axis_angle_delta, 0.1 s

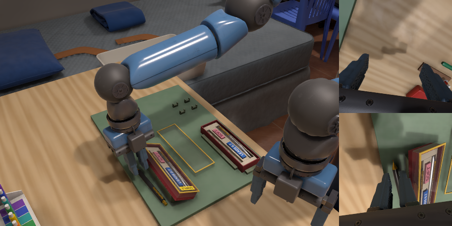R 566 -399 48, -4 12 -99, -96 27 7, 17. L 526 -75 121, 0 0 -100, 0 100 0, 94. Camera 896 -12 597, -59 -51 -62, -64 77 -3

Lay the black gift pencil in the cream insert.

right position: -0.1 0.0 -0.2; rotation: -0.68 -0.28 -0.68 0.1
left position: 0.0 0.0 0.0
